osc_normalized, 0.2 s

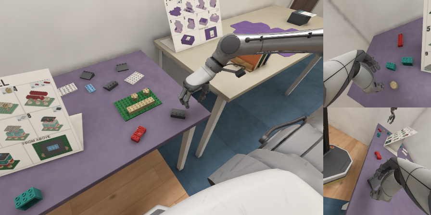R 407 -380 84, -2 0 -100, 24 97 -1, 42, tips 14 21 134, 26 80 136, 7 80 136, -11 43 71. L 490 592 156, 0 0 -100, -79 -62 1, 42, tips 14 -22 134, 26 -80 135, 7 -80 135, -11 -43 72. Base. Camera 118 -42 536, 55 -36 -75, -54 -84 0

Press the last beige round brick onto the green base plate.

[0.000, 0.000, 0.000, 0.000, 0.000, 0.000, 0.18, 0.000, 0.000, 0.000, 0.000, 0.000, 0.000, 0.000, 0.000, 0.000, 0.000, 0.000, 0.000, 0.000, 0.001, -0.283, 0.009, -0.002, 0.059, 0.18, 0.000, 0.000, 0.000, 0.000, 0.000, 0.000, 0.000, 0.000, 0.000, 0.000, 0.000, 0.000, 0.000, 0.000, 0.000]
